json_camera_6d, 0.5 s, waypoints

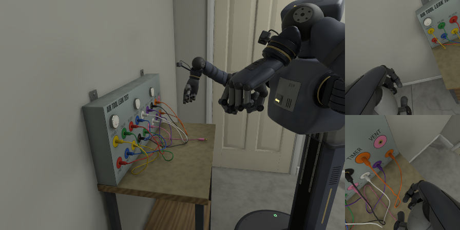R 71 -71 1141, -21 86 -47, -15 45 88, 11, tips 17 29 106, 17 66 108, 6 43 74, -10 40 67, -21 39 59. L 165 1 494, 4 94 35, 99 -9 12, 11, tips 18 -28 106, 17 -66 108, 6 -43 74, -10 -40 66, -22 -39 59. Base. Camera 1369, -5 -94 -35
{"right": {"position": [0.071, -0.071, 1.141], "rotation": [-0.966, -0.257, -0.039, -0.155, 0.449, 0.880], "gripper": 0.011, "thumb": [0.017, 0.029, 0.106], "index": [0.017, 0.066, 0.108], "middle": [0.006, 0.043, 0.074], "ring": [-0.010, 0.040, 0.067], "little": [-0.021, 0.039, 0.059]}, "left": {"position": [0.165, 0.001, 0.494], "rotation": [-0.146, -0.342, 0.928, 0.988, -0.091, 0.122], "gripper": 0.011, "thumb": [0.018, -0.028, 0.106], "index": [0.017, -0.066, 0.108], "middle": [0.006, -0.043, 0.074], "ring": [-0.010, -0.040, 0.066], "little": [-0.022, -0.039, 0.059]}, "base": [0.000, 0.000, 0.000]}

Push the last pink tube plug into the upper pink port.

{"right": {"position": [0.116, -0.044, 1.113], "rotation": [-0.734, -0.091, -0.673, -0.647, 0.392, 0.654], "gripper": 0.011, "thumb": [0.018, 0.028, 0.106], "index": [0.017, 0.067, 0.107], "middle": [0.006, 0.043, 0.074], "ring": [-0.010, 0.040, 0.067], "little": [-0.021, 0.039, 0.059]}, "left": {"position": [0.165, 0.001, 0.494], "rotation": [-0.146, -0.342, 0.928, 0.988, -0.090, 0.122], "gripper": 0.011, "thumb": [0.018, -0.029, 0.106], "index": [0.017, -0.065, 0.107], "middle": [0.006, -0.044, 0.074], "ring": [-0.010, -0.040, 0.067], "little": [-0.021, -0.040, 0.058]}, "base": [0.000, 0.000, 0.000]}
